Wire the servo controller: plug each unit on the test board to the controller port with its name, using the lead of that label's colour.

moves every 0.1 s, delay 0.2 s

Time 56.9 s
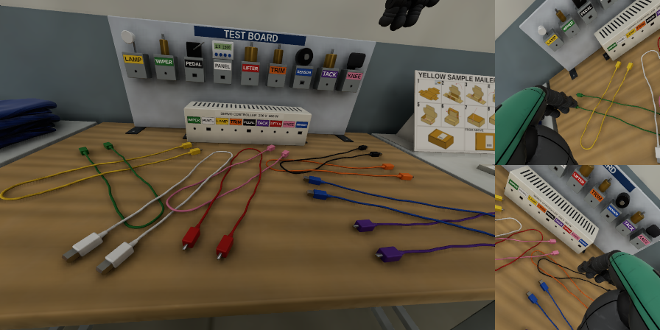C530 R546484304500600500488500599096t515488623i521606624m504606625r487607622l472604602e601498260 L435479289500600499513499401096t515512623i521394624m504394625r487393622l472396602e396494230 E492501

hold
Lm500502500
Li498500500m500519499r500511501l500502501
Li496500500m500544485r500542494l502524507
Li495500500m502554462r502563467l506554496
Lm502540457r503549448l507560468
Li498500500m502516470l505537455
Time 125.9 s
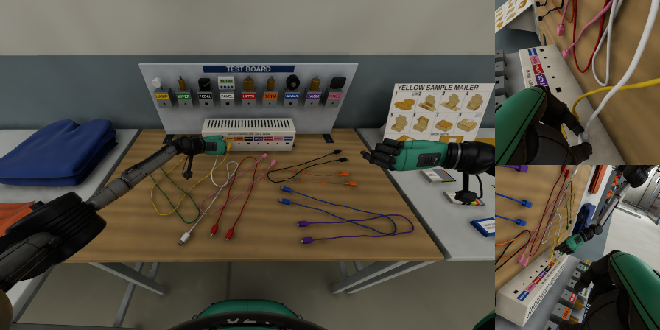C547 R590585345471537588406507466025t515519625i515575626m506543574r490540566l479539559e617575232 L468629396494560580400491499002t517465624i516441625m506455563r490457556l478458551e419576284 E500543

L499498505500501501500
L498501505t501468484
L498503505
L497501505
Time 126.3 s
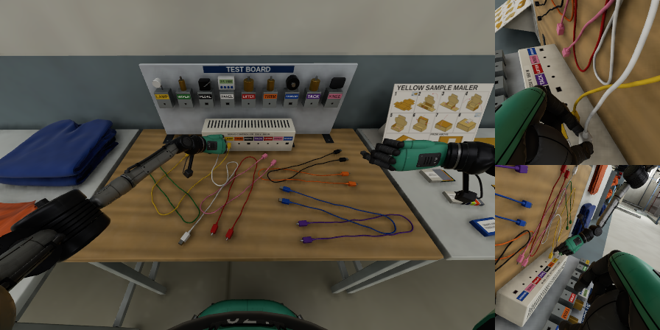C547 R590585345471537588406507466025t515519625i515575626m506543574r490540566l479539559e617575233 L468629397494560580400490499002t518465624i516441625m506455563r490457556l478458551e420576285 E500543

L498497506501500501500
L498498506t499469485i507533482
L497501506
hold
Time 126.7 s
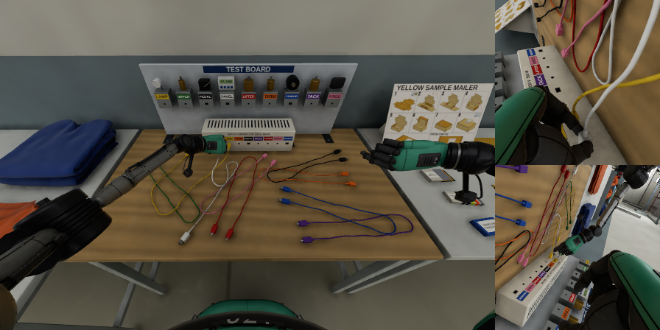C547 R590585345471537588406507466025t515519625i515575626m506543574r490540566l479539559e617575233 L468629398494560580401490500001t519464623i516440625m506455563r490457556l478458551e421576286 E500543

hold
L497503505500504502500t497470486
L497504504500508503500
L498500504
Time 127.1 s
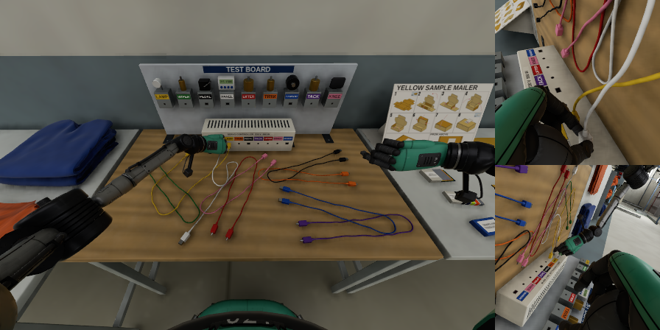C547 R590585345471537588406507466025t515519625i515575626m506543574r490540566l479539559e617575233 L468629398494560580401489501001t519464623i516440625m506455563r490457556l478458551e421576286 E500543

L499496505501502501500
L498500505
L498504505500500501500
L499501505
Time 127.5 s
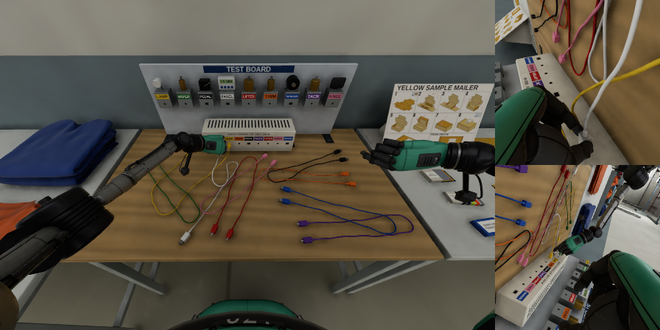C547 R590585345471537588406507466025t515519625i515575626m506543574r490540566l479539559e617575232 L468629397498560580401486508001t519464623i516440625m506455563r490457556l478458551e422575286 E500543

L499497506
Lt496470486i507534481
L498502505
hold
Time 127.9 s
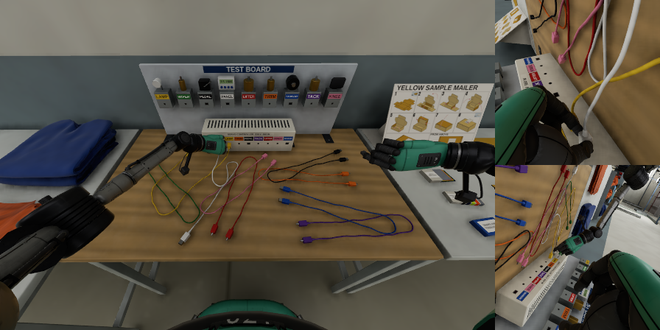C547 R590585345471537588406507466025t515519625i515575626m506543574r490540566l479539559e617575233 L468629398498560580401486508001t519464623i516440625m506455563r490457556l478458551e422575286 E500543

hold
hold
L499503505500503499500
L499504504500506498500t495470486
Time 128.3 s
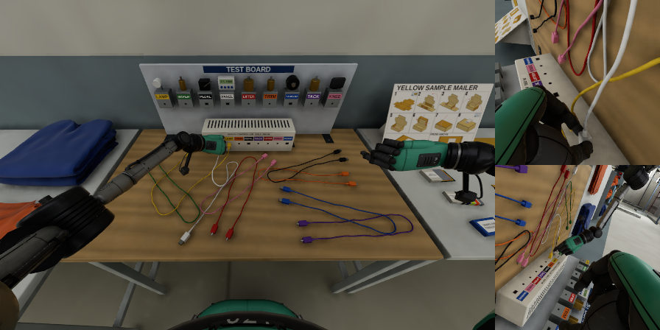C547 R590585345471537588406507466025t515519625i515575626m506543574r490540566l479539559e617575233 L468629398498560580401486508001t519464623i516440625m506455563r490457556l478458551e422575287 E500543

L499500504501505498500
L500496505501503500500
L500499506
L501503506
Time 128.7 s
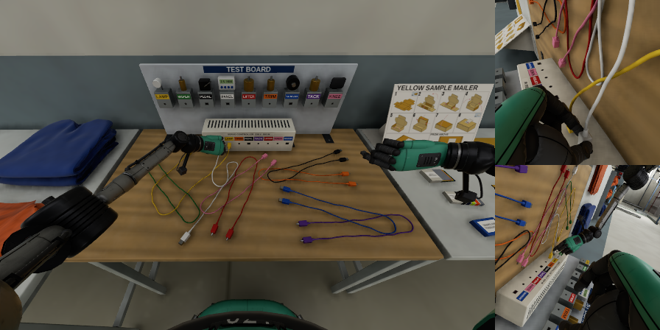C547 R590585345471537588406507466025t515519625i515575626m506543574r490540566l479539559e617575233 L468630397503560580402488513002t518464623i516440625m506455563r490457556l478458551e423575287 E500543

L501501506
L500497506
L500498506
L500501506t495470486i507535480
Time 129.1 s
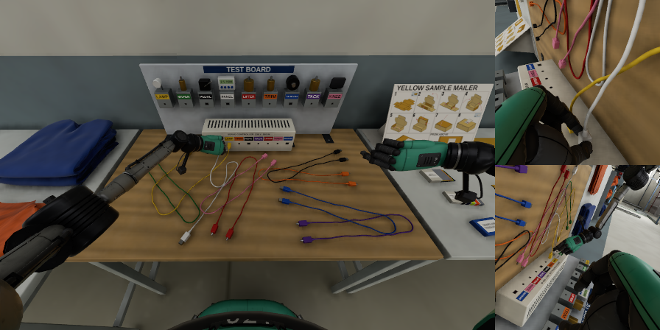C547 R590584345471537588406507466025t515519625i515575626m506543574r490540566l479539559e617575233 L468630398504560580402487514001t518464623i516440625m506455563r490457556l478458551e424575287 E500543

hold
L500501506
hold
hold
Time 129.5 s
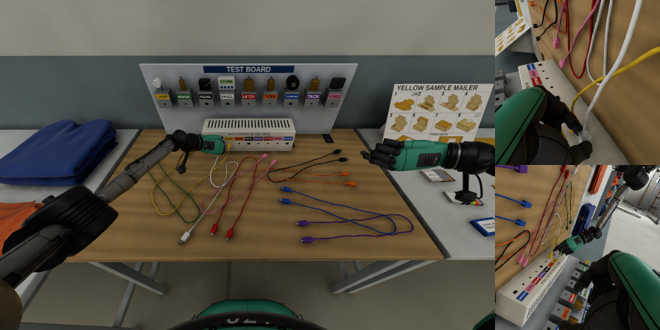C547 R590585345471537588406507466025t515519625i515575626m506543574r490540566l479539559e617575233 L468629398504560580402487514001t518464623i516440625m506455563r490457556l478458551e424575287 E500543

L500500503t494470486
L500500500
L501501497499500500500
L502499495e492499498
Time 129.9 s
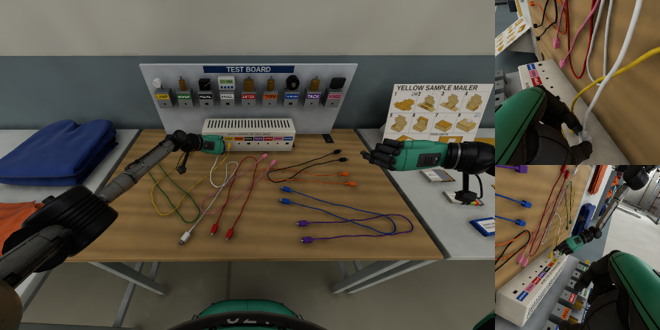C547 R590585345471537588406507466025t515519625i515575626m506543574r490540566l479539559e617575233 L468629398503560580402487514002t515465624i516441625m506455563r490457556l478458551e423575287 E500543

L503499495500498498500t504469486e492500497
L501499497500496496500t517470487i505528483
L500499496500494495500t524473490i503516491
L500499496500492494500t511489495i499498504
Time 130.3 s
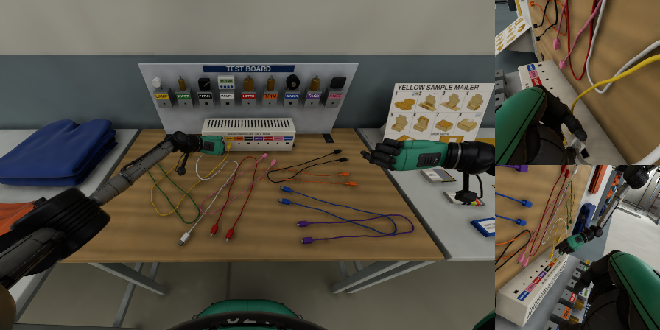C547 R590585345471537588406507466025t515519625i515575626m506543574r490540566l479539559e617575232 L468629395503560580402488512000t494458618i519456619m506455563r490457556l478458551e420575285 E500543

L500500496500492494500t509491496
L500499497500494495500t505518510i495477514m500502511r500503510l501503509
L501500498500497497500t504522510i496479513
Li496482510
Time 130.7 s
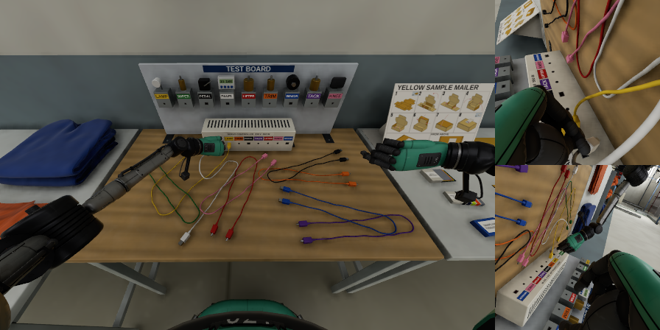C547 R590585345471537588406507466025t515519625i515575626m506543574r490540566l479539559e617575232 L468629394499560580400496502000t511441614i521469612m506454564r490457556l478458551e417577282 E500543

Lt506511505i498490505
Lt506511505i498490505
Lt506510505i498491504
Lt507506504i498489504
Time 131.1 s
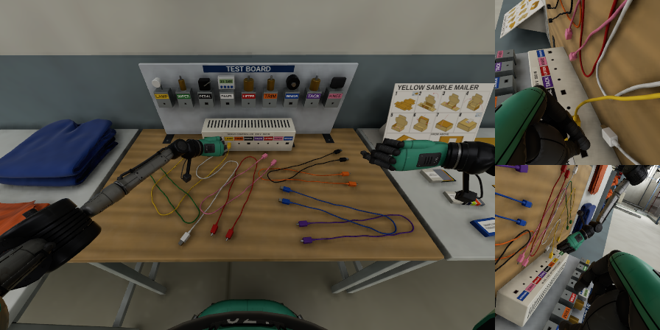C547 R590585345471537588406507466025t515519625i515575626m506543574r490540566l479539559e617575232 L468629393498560580400499499000t509450620i519461620m506456574r490460566l479461560e416578281 E500543

Lt507505503i498492503
Lt507506503i498491503l500500499
Lt508506503
Lt507506503i499491503
hold
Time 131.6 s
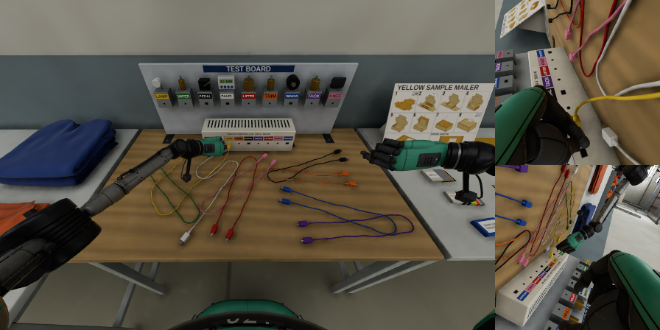C547 R590585345471537588406507466025t515519625i515575626m506543574r490540566l479539559e617575232 L468629393498560580400499499000t507452622i519457623m506456574r490460566l479461559e417578281 E500543

hold
Li500492503
Lt506505502
Li500492503
Lt505506502
hold
Li500493503
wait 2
Li501493502
Lt504505501
Lt503505501
hold
Lt503503501i501494502
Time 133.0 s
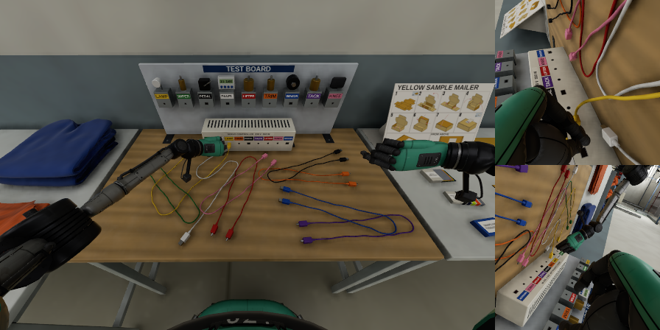C547 R590585345471537588406507466025t515519625i515575626m506543574r490540566l479539559e617575232 L468629393498560580400499499000t509453622i520456623m506456574r490460566l479461559e417578281 E500543

Lt503502501i501495502m500500499r500500499l500499499
hold
Lm500500498r500500498
Li501495502l501500499
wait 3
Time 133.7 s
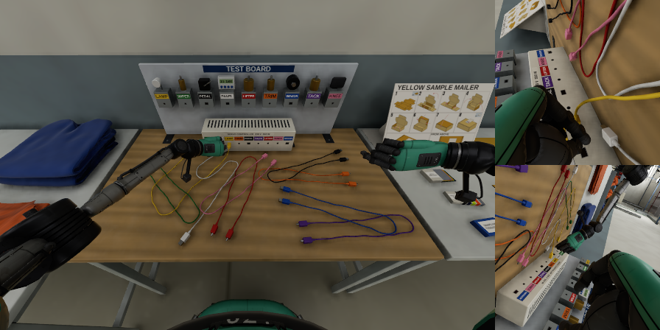C547 R590585345471537588406507466025t515519625i515575626m506543574r490540566l479539559e617575232 L468629393498560580400499499000t509454621i520455624m506456572r490460564l478461558e417578281 E500543

Lt502502501i501497501
Li501498501m500500499
Lt502501500i501499500m500500498r500499499l500500499
L500495500m500500498r500499498l500499498
L500483500t502502501i500498501
L500471498t502500500i500497501
L500463492
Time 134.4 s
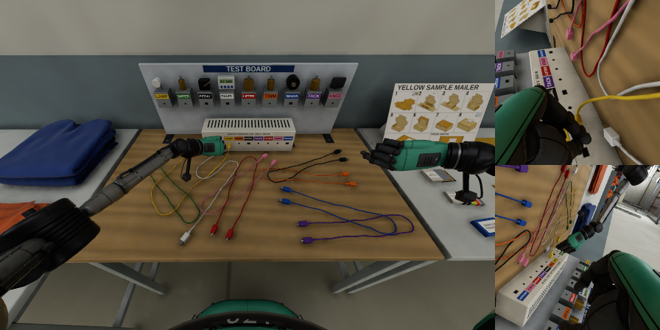C547 R590585345471537588406507466025t515519625i515575626m506543574r490540566l479539559e617575232 L468627393499560580400499499000t509455621i521455624m506456570r490459562l479460556e416577281 E500543

L499462484
L499469474
L500478469
L500486473m500500499
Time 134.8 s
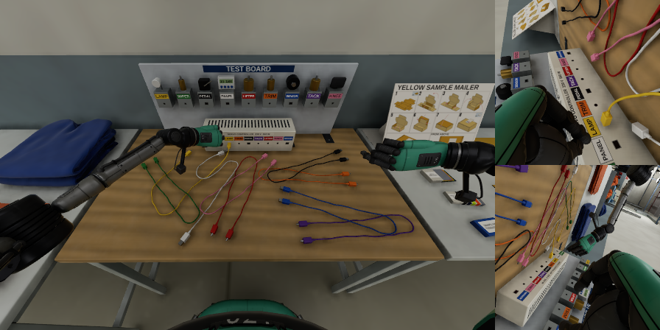C547 R590585345471537588406507466025t515519625i515575626m506543574r490540566l479539559e617575232 L468612389498560580400498499000t510455621i521454624m506456570r490459562l479460556e408572279 E500543

L500490482r500500499
L500496491
hold
hold
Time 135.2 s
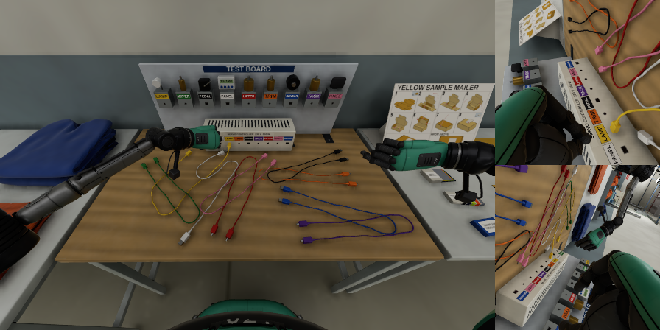C547 R590585345471537588406507466025t515519625i515575626m506543574r490540566l479539559e617575232 L468606379498560580400498499000t510455621i521454624m506456569r490459561l479460556e399570273 E500543

hold
B501501500
B504508500
Lt501500500i501498501 B510520500
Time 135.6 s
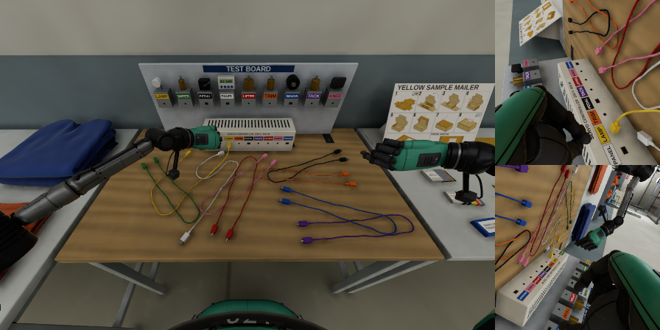C547 R590585345471537588406507466025t515519625i515575626m506543574r490540566l479539559e617575232 L468606378498560580400498499000t510455621i521454624m506456569r490459561l479460555e398570273 E500543

B517532499
B523543499
B527550499
Li500499500m500500499 B528553499
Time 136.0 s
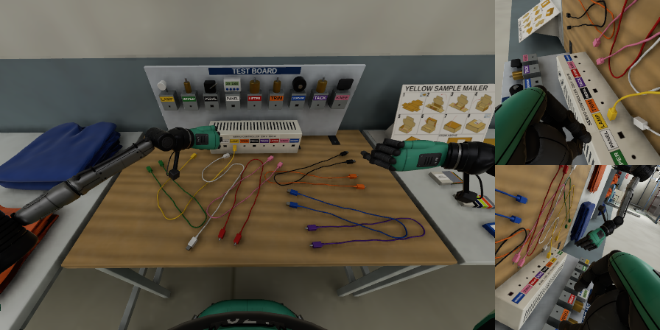C547 R590585345470537588406507466025t515519625i515575626m506543574r490540566l479539559e618575232 L468606379498560580400498499000t510455621i522453625m506456569r490459561l479460555e399570272 E500543

Lt502500501 B527551499
Ll500500499 B524546499
B520538500
Li499500500 B515528500
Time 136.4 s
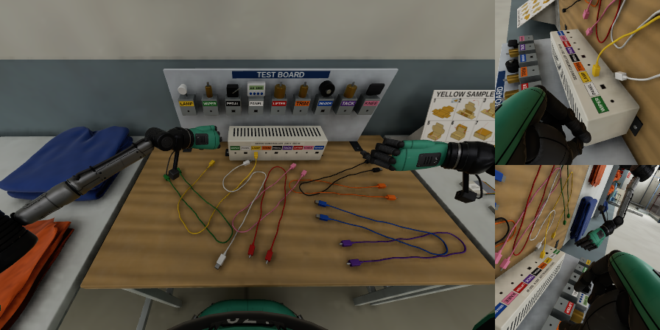C547 R591585345471538588406507466025t515519625i515575626m506543574r490540566l479539559e620575230 L468607378498561580400499499000t510454621i522453624m506456568r490459561l479460555e401570271 E500543

B508515500
hold
Lt502500500
hold
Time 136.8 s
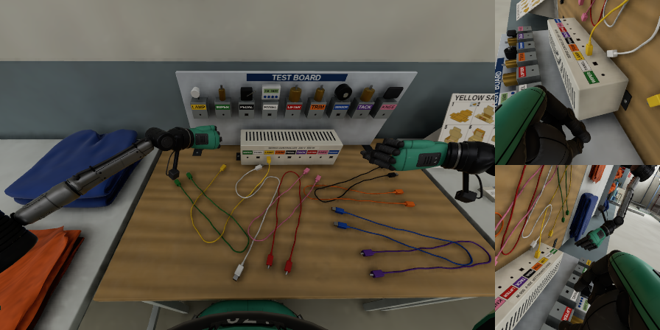C547 R591584345471538588406507466025t515519625i515575626m506543574r490540566l479539559e619575231 L468607378499561579400499499000t510454622i521452625m506456568r490459561l478460555e400570272 E500543

hold
hold
hold
hold
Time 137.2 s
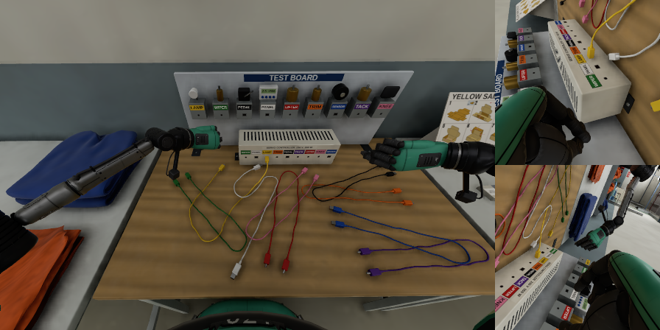C547 R590585345471537588406507466025t515519625i515575626m506543574r490540566l479539559e617575232 L468606379498560580400498499000t510454622i521452625m506456568r490459561l478460555e398570273 E500543

hold
hold
Lt501500500
R492502502499503500500t500504500i500494500 L492498496501501500500t501502501i501499501m500500501l501500501
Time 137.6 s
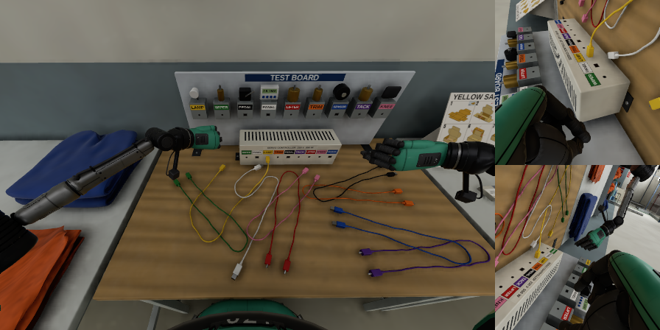C547 R590585345471537588406507466025t515519625i515575626m506543574r490540566l479539559e617575232 L468606378498560580400498499000t510454622i521452625m506456568r490459561l478460555e398570273 E500543

R480507506499507501500 L481493489502503500500t501510502i500492503m500500503r500500502l500500502
R469513509498512501500t500505500i500494500 L469489482504505500500t501518502i499483503m500500505
R460516512497515501500t500504499i500495499 L460486477505507500500t502518501i498481501m500500505r500500502l500500502
R455517513496517502500t501515497i502484496m500500498r500500498l500501498e500500500 L455485475506508500500t502512500i498485500r500500502
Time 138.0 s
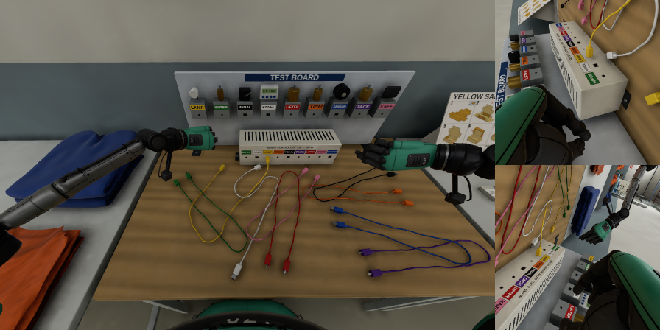C547 R585587347477538589404506472019t515522625i515570626m506543574r490540566l479539559e616576231 L463604375501559581400498502000t510460623i522447626m506456570r490459562l478460556e395569270 E500543

R454518514496518502500t500503499i500497499m500501500r500500499l500501500 L454485475506508500500i498493498r500500502l500500502
R456518514497517502500t499498501i499504501r500500501 L456485476505508500500t501502501r500500502
R459516513498516502500m500500501r500500501 L460485477505508500500t501500501i498500499
R459515512497515502500 L461486478505507500500t502500500i498500499r500501501l501501501
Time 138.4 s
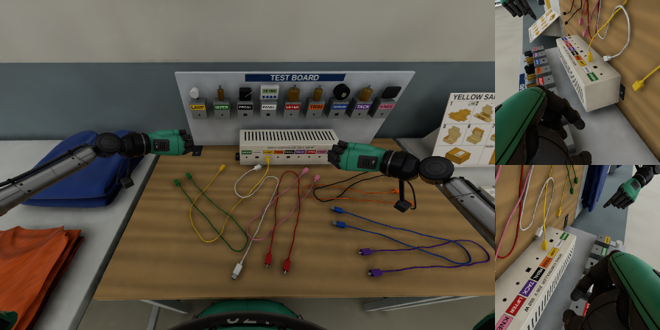C547 R567595353499543590400503497007t516531623i516561624m506544574r490540565l478539559e616577232 L444598365510551585401498513016t512475623i519431627m506456574r490459564l478460558e383562255 E500543

R457515513497516501500t500499500 L458486477505507501500i498500500
R456515515497517501500 L457486476506507501500t501500500r500500501e489477474
R460513514497516501500 L462487479505507500500e492481477
R465512511496513501500 L468489483504506500500t501499500i499501499e495484484
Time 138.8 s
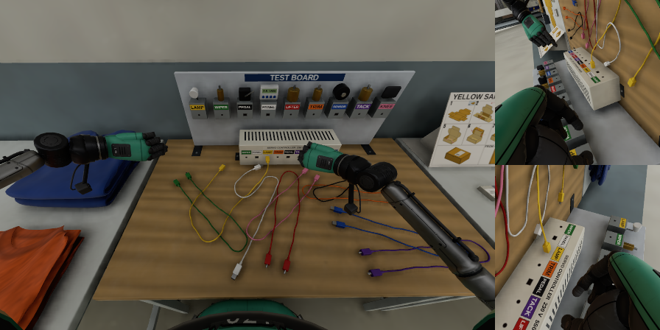C547 R550602359518547586402501520014t515526624i515567625m506544574r490540566l478540559e605588239 L427591355519545587403495523016t514475624i516431626m506456574r490460566l479461559e376554242 E500543

R468514511496513501500 L473490485504505500500t501499500e497490486
R463515513496515500500e441516514 L476490487504504500500e499501486
R456518514495516500500e446509522 L478493488502503500500e502513487
R453517516495517500500e454500529 L485497493501502500500e502511492
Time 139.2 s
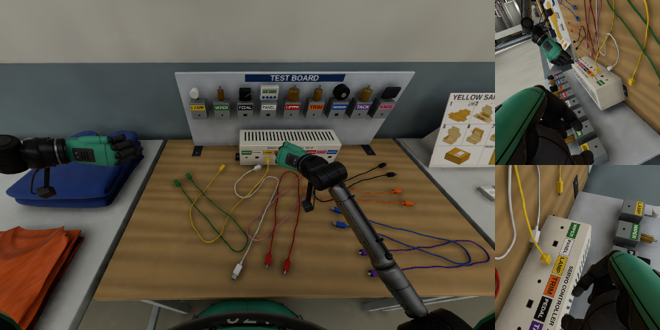C547 R538608363532552580407500537014t515526624i515567625m506544574r490540566l478540559e580602244 L416587348526540588405494531015t515474624i516432625m507456574r490460566l479461559e373547234 E500543

R453518516495518500500e461492535 L494500497
R456518516495517500500e467487538
R463519514495515500500e474483537
R475522509497510500500e487485529
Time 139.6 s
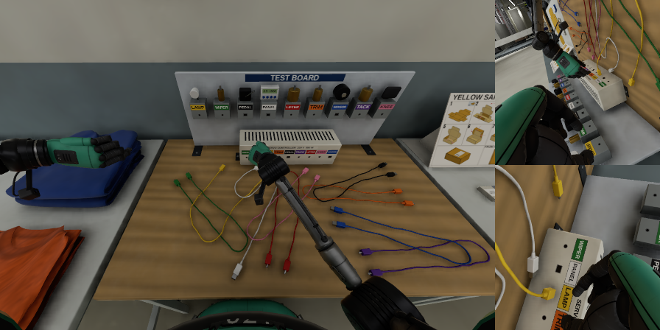C547 R517617370552558563421504561014t515526624i515567625m506543574r490540566l478540559e559603256 L410585344529537588406493534015t515474624i515432625m507456574r490460566l479461559e374550230 E500543

R486524504499505500500e499489519
R496527501e506494510
R500523500e504498504
R501514500
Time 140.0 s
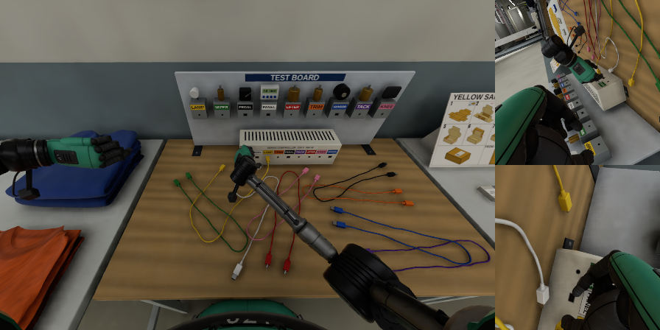C547 R507626373560560553430507571014t515526624i515567625m506543574r490540566l478540559e552597268 L410585344529538588406493534015t515474624i515432625m507456574r490460566l479461559e374550230 E500543

hold
hold
R499500500t500501500i500499500
R495503504500499500500t500504499i500496499
R492507507t501517495i502483495m500500498r500500498l501500499
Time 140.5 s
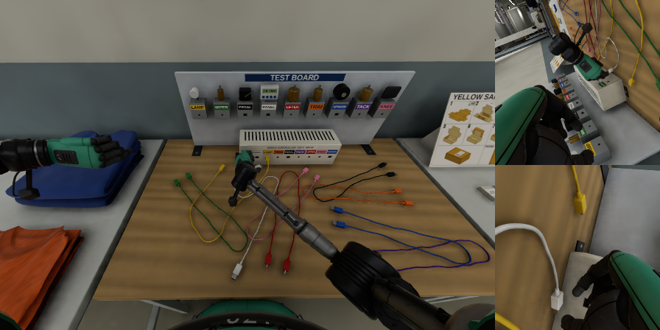C547 R507632373560560553430507571014t515526624i515567625m506543574r490540566l478540559e553596269 L410585344529538588406493534015t515474624i515432625m507456574r490460566l479461559e374550230 E500543

R494510506t500502500i500498500m501500500r499500500l501499500
R499512504t502513496i502488496m500500498r500500498l500500499
R501512503t500493502i499507502m500500501r500500501l500500501
R502510502500499500500t500494502
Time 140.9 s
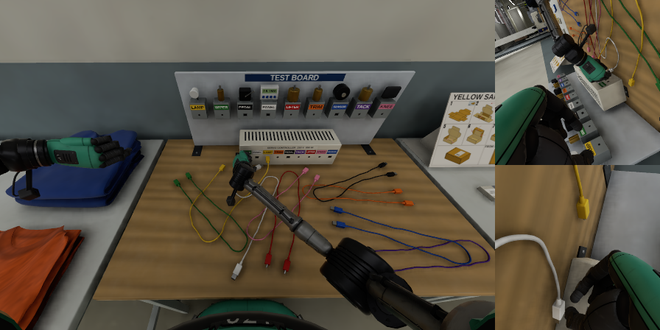C547 R505635375559560554429507570000t515536622i516557623m506543573r490540565l479539559e550595271 L410585344529538588406493534015t515474624i515432625m507456574r490460566l479461559e374550230 E500543

R502506501
hold
hold
hold
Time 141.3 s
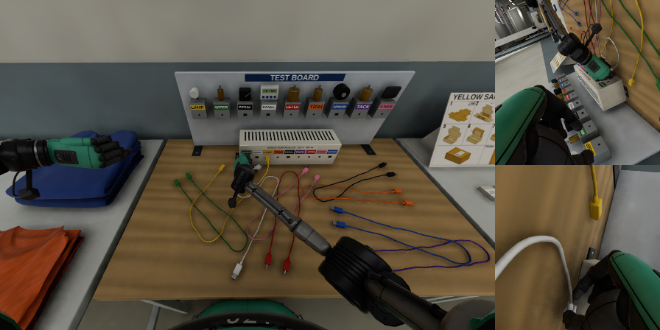C547 R505639376559560554429507570007t515531624i516562625m506543574r490540566l479539560e550595271 L410585344529538588406493534015t515474624i515432625m507456574r490460566l479461559e374550230 E500543

R500501500t500506500i500497500
Rt500505500
Rt500505500i500497500
Rt499504500i500496500
Rt499504500
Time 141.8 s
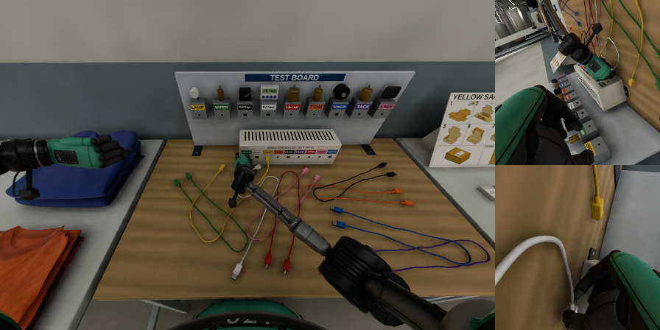C547 R505639376559560554428507569004t515534624i516561625m506543574r490540566l479539560e550595271 L410585344529538588406493534015t515474624i515432625m507456574r490460566l479461559e374550230 E500543

Rt500505500i501496500
Rt500505500i500496500
R500500499t500505500i500495500
R498500494500499500500t500504499i500496499
